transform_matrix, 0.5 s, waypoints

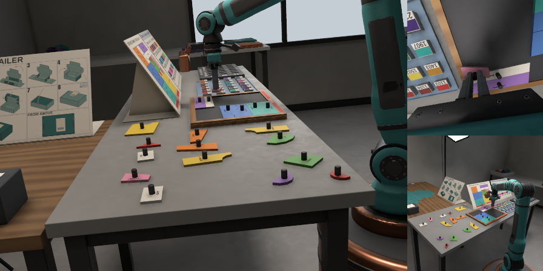R 645 -202 65, 0 0 -100, -22 98 0, 11. Camera 377 1248 331, 21 -93 -30, -98 -19 -9
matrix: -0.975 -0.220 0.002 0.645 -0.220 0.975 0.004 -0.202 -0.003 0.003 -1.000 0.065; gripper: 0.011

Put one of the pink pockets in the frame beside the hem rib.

matrix: -0.975 -0.220 0.003 0.646 -0.220 0.975 0.004 -0.201 -0.003 0.003 -1.000 0.063; gripper: 0.000
